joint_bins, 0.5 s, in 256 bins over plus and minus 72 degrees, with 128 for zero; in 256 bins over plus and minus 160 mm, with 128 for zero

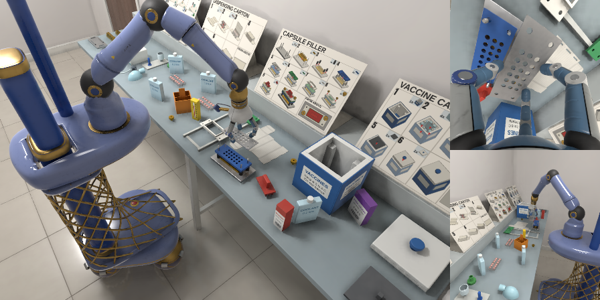R joints 30 41 -20 93 26 46 -67, 452 -351 121, 12 0 -99, 99 9 12, 63, tips 0 -47 147, 30 19 147, -30 20 147. Torso joints 562. Base. Camera -156 -1031 906, 44 57 -69, 79 -61 0

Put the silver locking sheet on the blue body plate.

134 127 129 132 129 125 121 87 128 128 128 128 128 128 128 128 128 128 128 128 128
